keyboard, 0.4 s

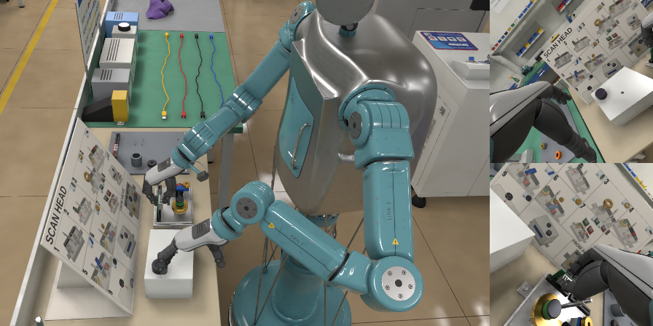R -153 904 900, -1 100 0, -99 -1 -14, 6, tips 15 37 123, 21 58 125, 3 58 125. L -41 788 603, -1 100 0, 99 1 12, 96, tips 15 12 123, 21 -106 124, 4 -107 125. Base. Camera 1775, 6 64 77, 100 -9 0

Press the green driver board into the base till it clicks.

R> a1 r9 x6 thumb -6 -21 23 index 1 15 12 middle -1 9 6
